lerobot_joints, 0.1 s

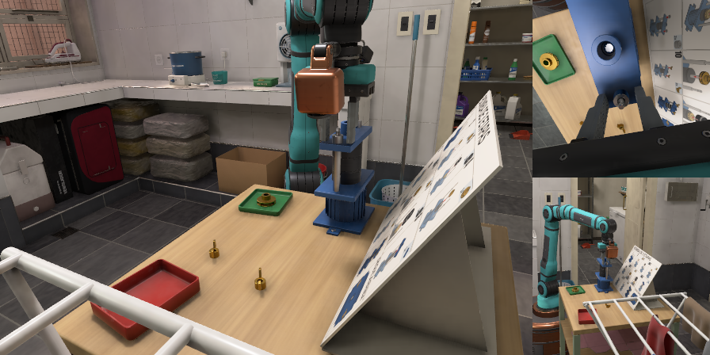R joints -10 3 92 0 85 29, 684 115 998, 0 0 -100, 32 95 0, 37. Camera 1333 107 1170, -91 -18 -36, -18 98 -5
{"j1.pos": -10.4, "j2.pos": 3.5, "j3.pos": 91.9, "j4.pos": 0.0, "j5.pos": 84.7, "j6.pos": 28.9, "grip.pos": 34}

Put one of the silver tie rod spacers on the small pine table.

{"j1.pos": -10.4, "j2.pos": 3.4, "j3.pos": 91.9, "j4.pos": 0.0, "j5.pos": 84.7, "j6.pos": 28.9, "grip.pos": 0}
